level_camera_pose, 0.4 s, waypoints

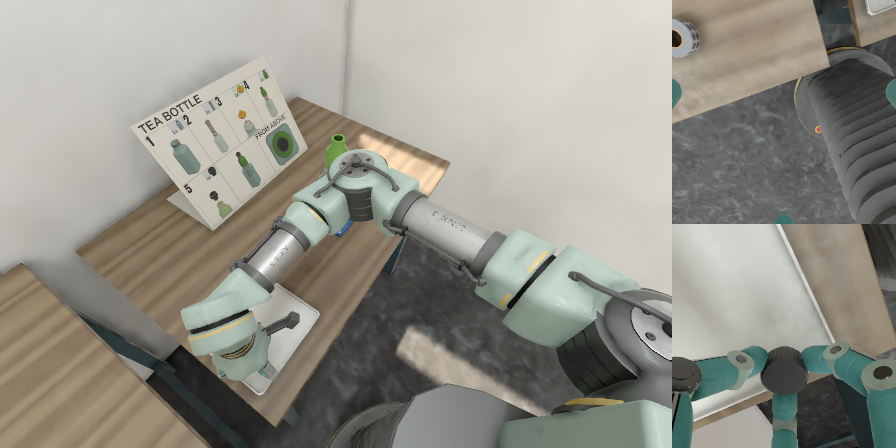R -132 626 136, 0 100 1, -3 1 -100, 24, tips 0 -21 145, 18 11 146, -16 10 146. L -197 372 -89, 0 100 0, 41 0 91, 142, tips 0 82 147, 71 -41 147, -71 -41 147. Base. Camera 682, 3 80 60, 100 -4 0
R467657284500600501497501400024t500500500i500500500m500500500 L451593228500600500541500591142t500500500i500500500m500500500 B500500500

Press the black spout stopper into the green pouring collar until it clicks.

R474638302500600500497500400009t500528482i465479471m535479471
